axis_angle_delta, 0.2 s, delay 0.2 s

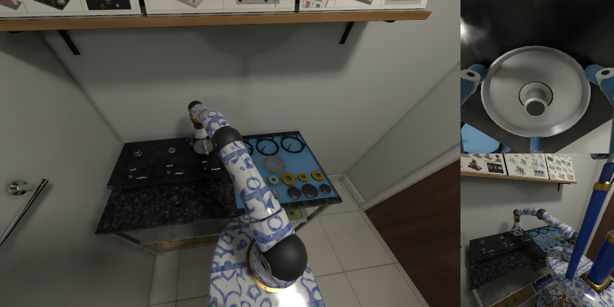R 663 215 93, 1 -1 -100, 97 26 1, 121, tips 0 -70 147, 59 33 147, -60 34 147. Base. Camera 17 141 757, 64 -9 -76, -13 -99 0

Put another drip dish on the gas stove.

position: -0.5 -1.5 2.9; rotation: -0.78 -0.62 0.05 0.1; gripper: 13.3; thumb: 0.0 -0.6 0.0; index: 0.7 0.4 0.0; middle: -0.6 0.4 0.0
base: 0.0 0.0 0.0
